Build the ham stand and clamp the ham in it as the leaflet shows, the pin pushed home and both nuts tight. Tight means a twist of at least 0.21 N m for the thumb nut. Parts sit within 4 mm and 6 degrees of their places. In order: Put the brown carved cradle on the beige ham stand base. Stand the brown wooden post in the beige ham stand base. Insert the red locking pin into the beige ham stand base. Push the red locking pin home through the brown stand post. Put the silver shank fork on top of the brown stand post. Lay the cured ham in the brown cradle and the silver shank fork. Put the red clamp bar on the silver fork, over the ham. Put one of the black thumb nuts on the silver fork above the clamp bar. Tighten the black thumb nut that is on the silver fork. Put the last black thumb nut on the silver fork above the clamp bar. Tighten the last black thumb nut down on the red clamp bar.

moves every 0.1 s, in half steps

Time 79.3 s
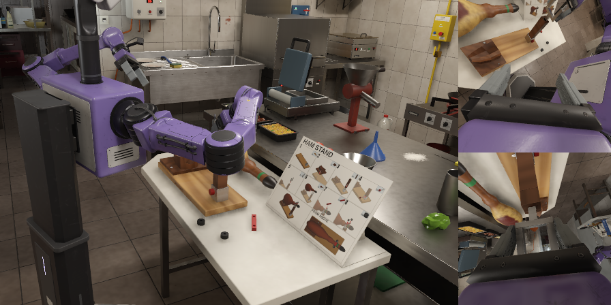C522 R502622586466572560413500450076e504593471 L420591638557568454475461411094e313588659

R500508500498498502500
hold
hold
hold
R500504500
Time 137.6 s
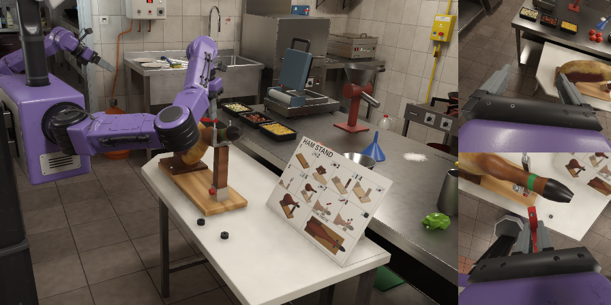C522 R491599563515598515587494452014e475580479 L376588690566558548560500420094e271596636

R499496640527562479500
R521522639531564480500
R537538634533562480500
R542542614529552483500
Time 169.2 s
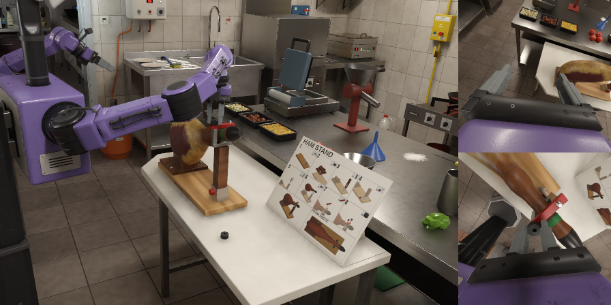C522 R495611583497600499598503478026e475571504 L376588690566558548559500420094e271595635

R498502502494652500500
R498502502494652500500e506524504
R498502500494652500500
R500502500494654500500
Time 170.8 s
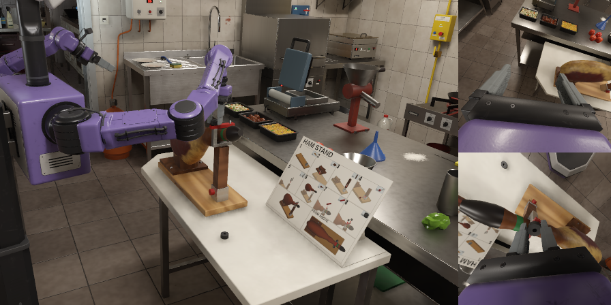C522 R495611583497600498406498535026e478585507 L376588690566558548559500420094e271595635

R498502500500526502500
hold
hold
hold
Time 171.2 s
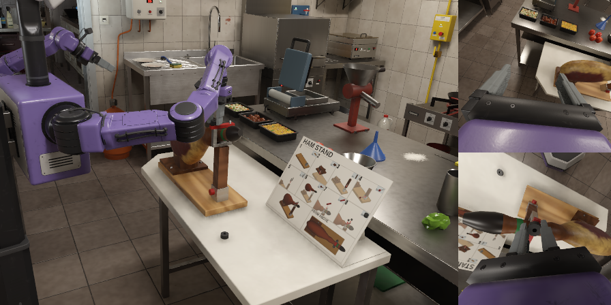C522 R495612583497600499411498546026e478586507 L376588690566558548559500420094e271595635

hold
R500502502500500502518
hold
hold
hold
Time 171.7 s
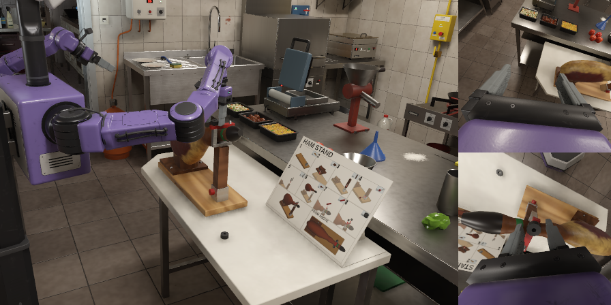C522 R495612583497600499411498546044e478586507 L376588690566558548559500420094e271595635

R500498500500474502500
R500498498502430502500
R500498498504388502500
R500498498506362502500
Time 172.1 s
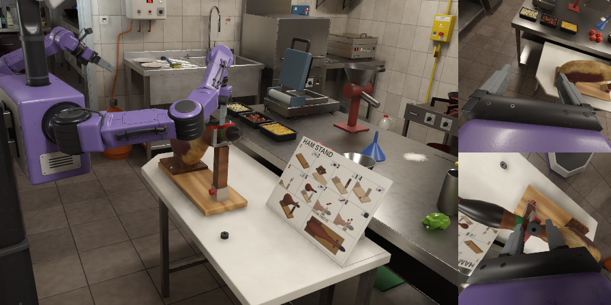C522 R495612583496600498402496519044e478584507 L376588690566558548559500420094e271595635

R500500498506352502500
R500500498506348502500
R500500498506348502500
R500500498506348502500
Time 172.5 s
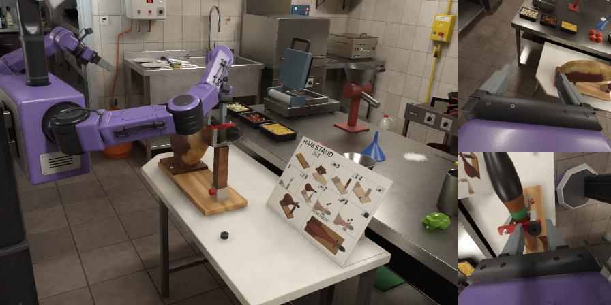C522 R495612583496600498419496442044e477580506 L376588690566558548559500420094e271595635

R500498498506348502500e496482492
R500498500506346502500
R500500500506346502500
R500498500506346502500
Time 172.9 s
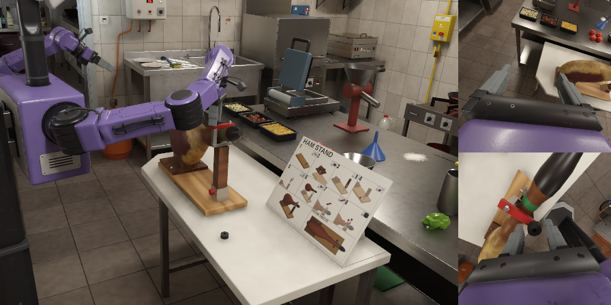C522 R495612583496600498489498401044e477577505 L376588690566558548559500420094e271595635

R500500500508348502500
R500498498508348502500
R500500498506348502500
R500500500506346502500
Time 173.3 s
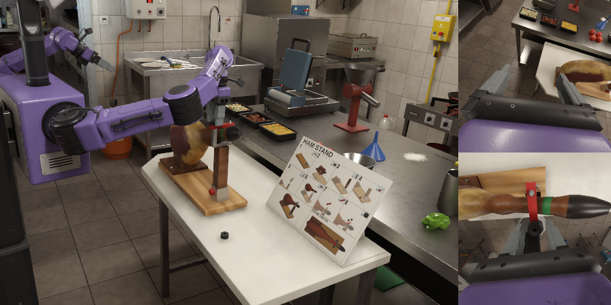C522 R495612583496600498566501425044e476573504 L376588690566558548559500420094e271595635

R500500500506346502500
R500500500506346502500e496488498
R500498500506346502500
R500500500506348502500
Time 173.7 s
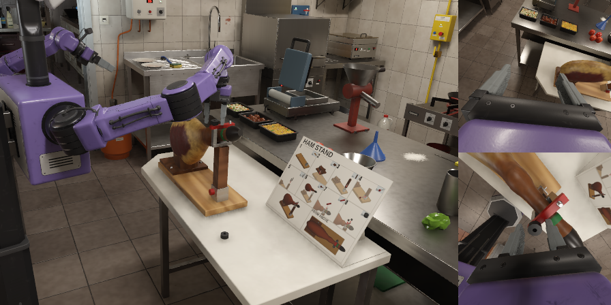C522 R495612583496600498600504499044e475571504 L376588690566558548559500420094e271595635

R500500500506348502500
R500500500506348502500
R500500500506346502500
R500500500506346502500
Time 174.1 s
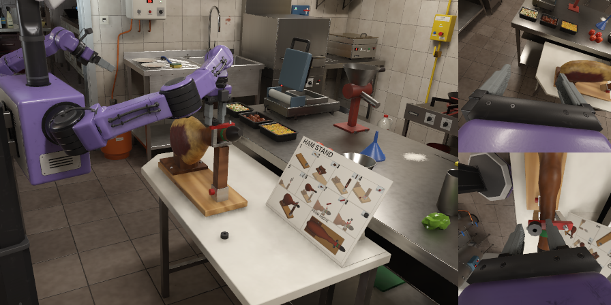C522 R495612583496600498575504565044e474568503 L376588690566558548559500420094e271595635

R500498500504372502500
R500500498502416502500
hold
hold
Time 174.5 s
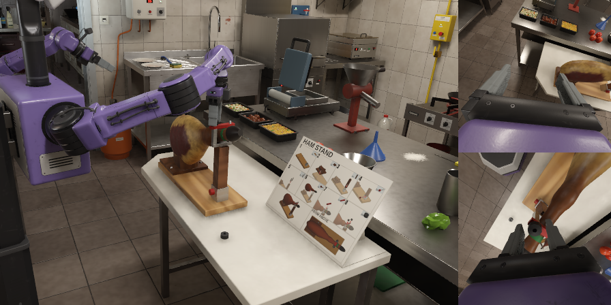C522 R495612583496600498518502598044e474567503 L376588690566558548559500420094e271595635

hold
hold
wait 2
R500500500500500500460
R500500500500500500460
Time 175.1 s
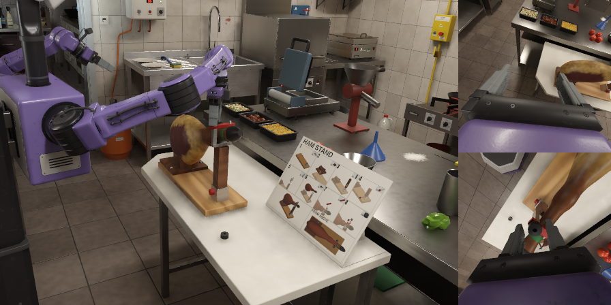C522 R495612582496600498517503599042e474566503 L376588690566558548559500420094e271595635

R500500500500500500460
R500500500500500500490
R500500500500524500490
R500500502498570498490e506514500
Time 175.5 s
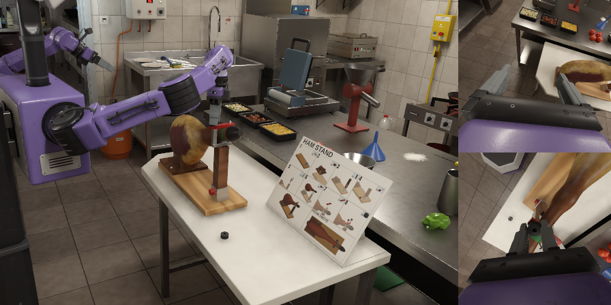C522 R495612583496600498519503598027e474566504 L376588690566558548559500420094e271595635

R500500502496612498500
R500500502496638498500
R500500500496648498500
R500500500494652498500
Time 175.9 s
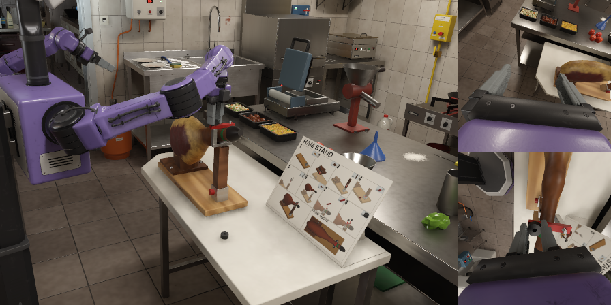C522 R495612583496600499575504566027e475569504 L376588690566558548559500420094e271595635

R500500500494654498500
R500500500494654498500
R498500500494654498500
R498500502494652498500e506520504
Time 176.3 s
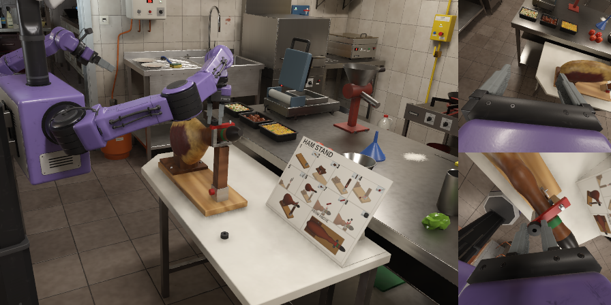C522 R495612583496600499599503489026e475571504 L376588690566558548559500420094e271595635

R498500502494652498500
R500500502494654498500
R500500502494654498500
R498500502494654498500
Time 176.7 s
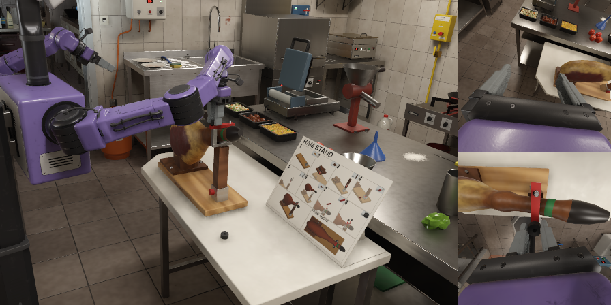C522 R495612583496600499558501419026e476574504 L376588690566558548559500420094e271595635

R498500502494654498500
R498500500494654500500
R498500500492654500500e504524508
R498500500492652500500
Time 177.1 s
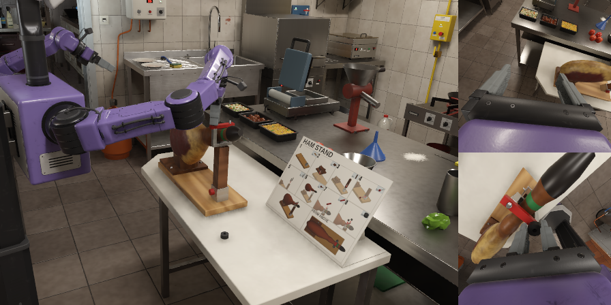C522 R495612583497600500479499402026e477577504 L376588690566558548559500420094e271595635

R498500500492652500500
R498500500492654500500
R498500500492654500500
R498500500492656500500
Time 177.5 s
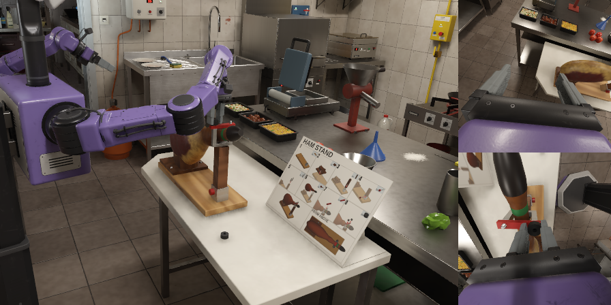C522 R495612583497600499414497449027e477581506 L376588690566558548559500420094e271595635

R498500498494656500500
R500500498494656500490
R500500498494630500490
R500500498496586502490
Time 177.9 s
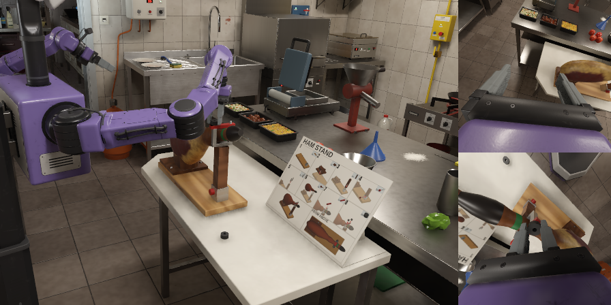C522 R495612583497600499404498527027e478584507 L376588690566558548559500420094e271595635

R500500498498546502490
R500500500500518502490
hold
hold
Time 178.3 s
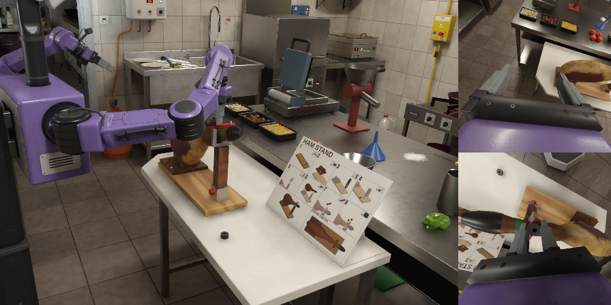C522 R495612583496600498410497544027e478585507 L376588690566558548559500420094e271595635

hold
hold
R500500500500502500517
hold
R500500500500502500500
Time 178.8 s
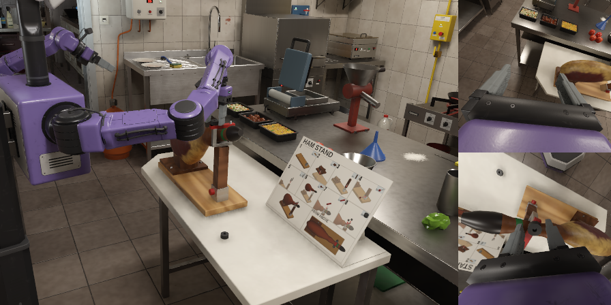C522 R495612583496600498411497545044e478585507 L376588690566558548559500420094e271595635

hold
R500492500
R500476500
R500458500
R498448498
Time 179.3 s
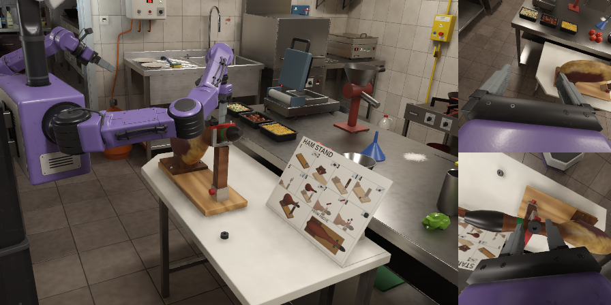C522 R495609583496600498411497546044e478583508 L376588690566558548559500420094e271595635

R498454498
R498470500
R500486500
hold
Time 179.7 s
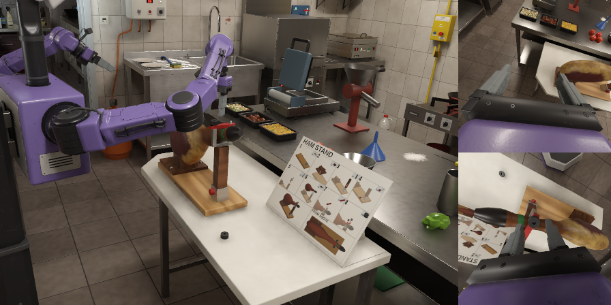C522 R494603583496600499411497546044e477579509 L376588690566558548559500420094e271595635

hold
hold
R495498478496484496500
R488496455492468492500
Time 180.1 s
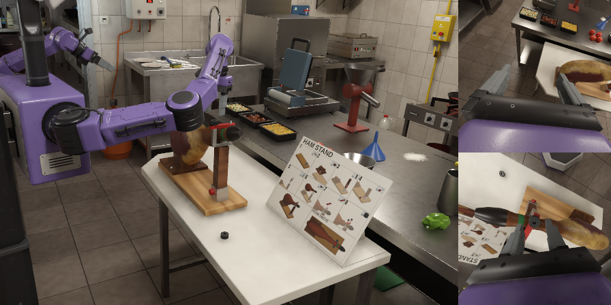C522 R494603583497600498410498544044e477579508 L376588690566558548559500420094e271595635

R484502421487442485500
R483516395485424481500
R488542381487414481500
R494566378489410485500
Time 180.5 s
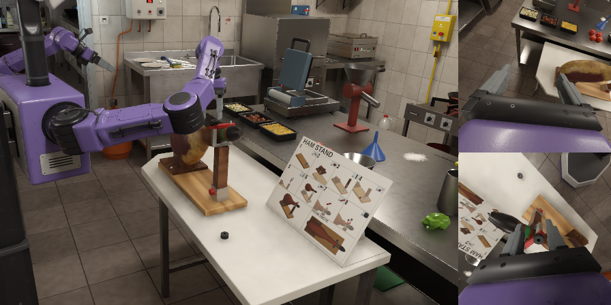C522 R492605569508599492401509510044e477577494 L376588690566558548559500420094e271595635

R502590386493414490500
R507608394494418494500
R513620407496424498500
R516628417498430502500
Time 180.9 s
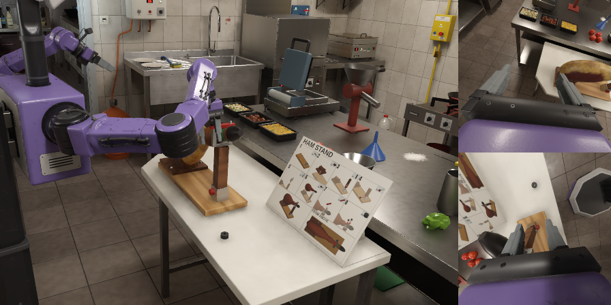C522 R493618554516599494406513470044e474586474 L376588690566558548559500420094e271595635

R520632427498434504500
R523636435498438506503
R527640443500440508500
R529644451499442510500
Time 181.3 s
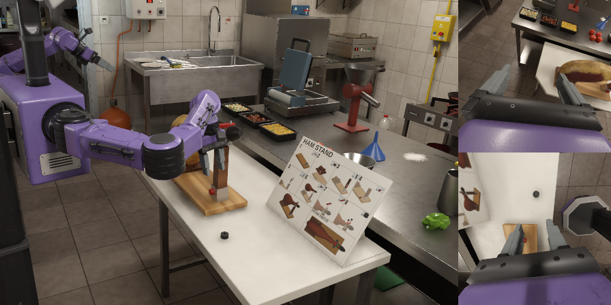C522 R497642541514599499425510435047e469593460 L376588690566558548559500420094e271595635

R532646460499444512500
R534646466497446514500
R537648474497448514500
R537646480497450514500
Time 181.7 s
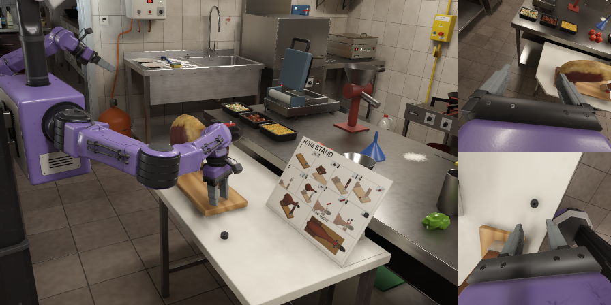C522 R502665535506600501447505415047e467597458 L376588690566558548559500420094e271595635

R533628486497458512500
R527600489497466510500
R518562495
hold
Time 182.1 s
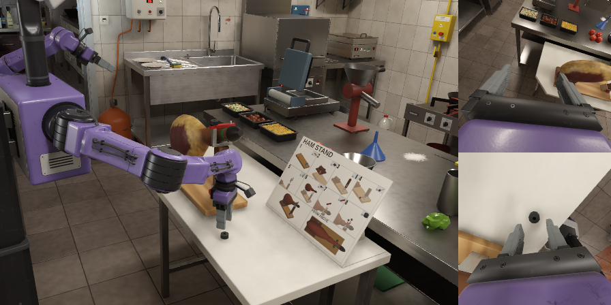C522 R506681533500600501465501406047e469601462 L376588690566558548559500420094e271595635

hold
R500504500
hold
hold
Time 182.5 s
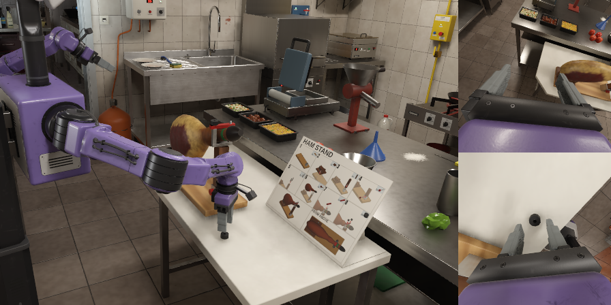C522 R507684533500600500467500406047e470602463 L376588690566558548559500420094e271595635

R500500500
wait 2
R500510500
R500524500500498500500
R500540500
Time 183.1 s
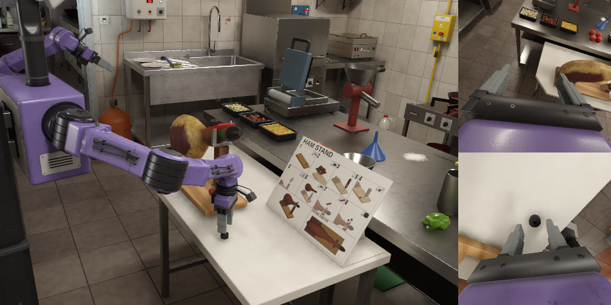C522 R507686533500600500467500406047e470602463 L376588690566558548559500420094e271595635

R500548500
R502544500
R500536498
hold
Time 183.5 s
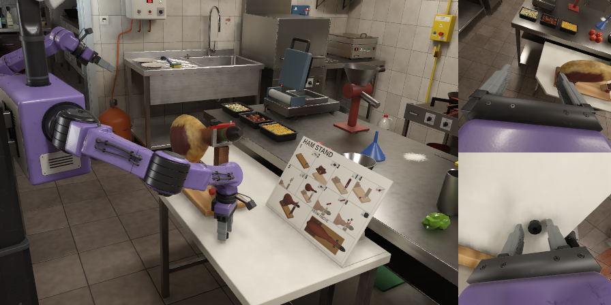C522 R507692533499600500468500405047e470604465 L376588690566558548559500420094e271595635

R500510500
hold
hold
hold
R500500500498500500460
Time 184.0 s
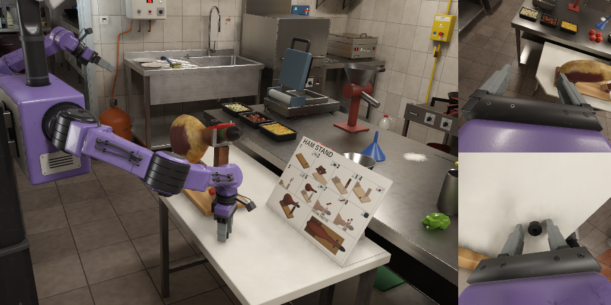C522 R507693533500600500468500405047e470605465 L376588690566558548559500420094e271595635

R500500500498500500460
R500500500500500500460
R500500500500500500490
R500500500500500500490
R500500500500500500490
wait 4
R500486498
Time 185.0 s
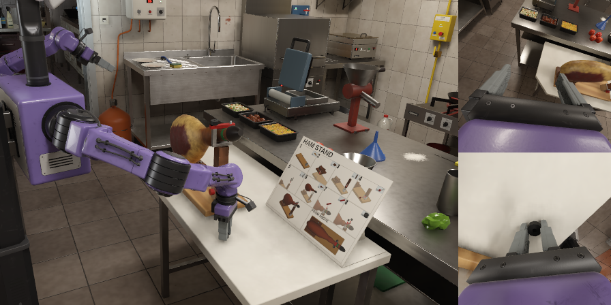C522 R507694533500600500468500405027e471605466 L376588690566558548559500420094e271595635

R498468498
R496440500500494500500
R492414500500486500500
R486388497498470502500
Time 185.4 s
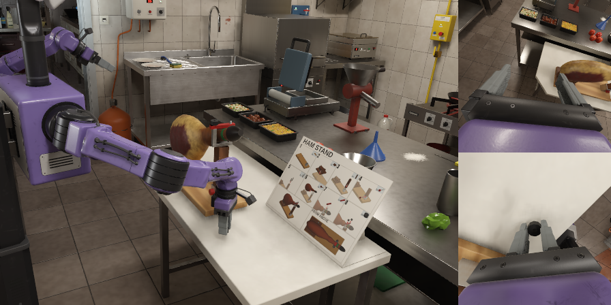C522 R507688533500600500469500405027e470602463 L376588690566558548559500420094e271595635

R478368497498458502500
R472356497498446504500
R470350498498438504500e487466479
R468348502498432506500e493470486
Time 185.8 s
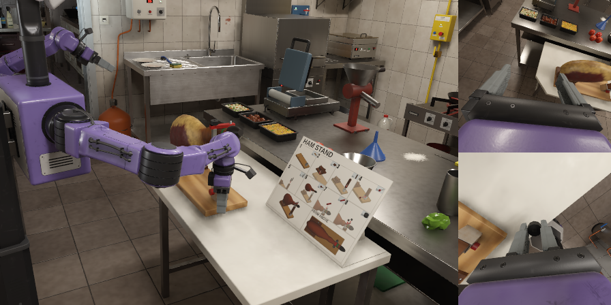C522 R503665533499600499495499400027e467596458 L376588690566558548559500420094e271595635

R468346508498428506500e496470496
R467346514498424506500e505468510
R469348520498418506500
R470350529498412506500
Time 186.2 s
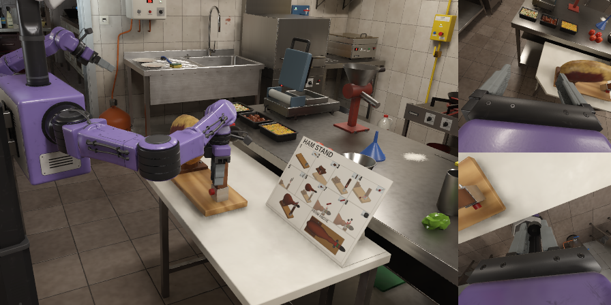C522 R498641534498600498535499406027e467591458 L376588690566558548559500420094e271595635

R474354535500406506500
R478360543500402506500
R481368551502398506500
R487382557502396506500
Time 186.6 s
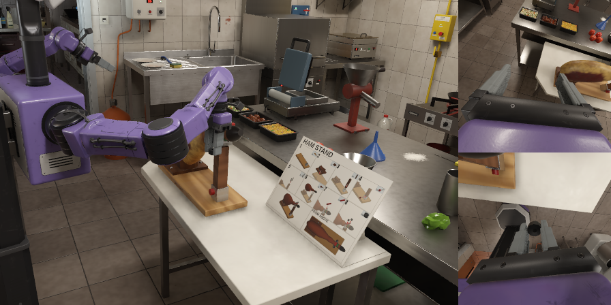C522 R495619540496600496577500436027e470583465 L376588690566558548559500420094e271595635

R493396562504394504500
R500412568504394504500
R506426572504394504500
R512440577506394504500
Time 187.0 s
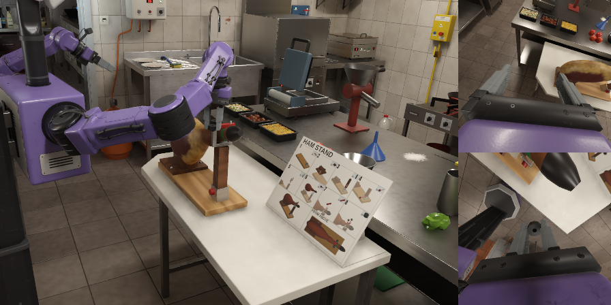C522 R494605549496600496598503481027e472572476 L376588690566558548560500420094e271595635

R518454579506394502500
R524468581506392502500e504468582
R530478584506392500500e502474584
R534492584506392500500
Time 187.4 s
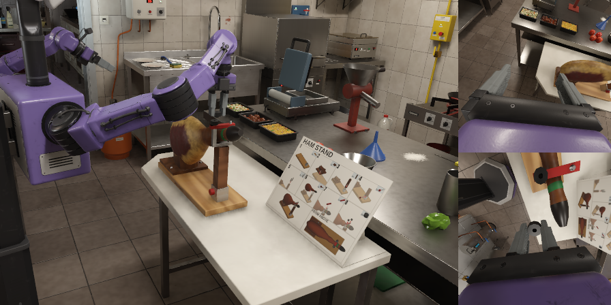C522 R497597563496600496589505545027e473565489 L376588690566558548560500420094e271595635

R538502586508394500500
R542514586506394500500
R546524586506394498500
R550534585506392498500
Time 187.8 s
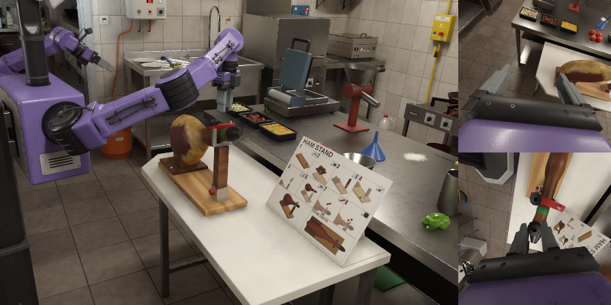C522 R504598577497600497550504587027e472563504 L376588690566558548560500420094e271595635

R550540583508394496500
R544540570506408496500
R537534556506428496500
R524524535504454498500
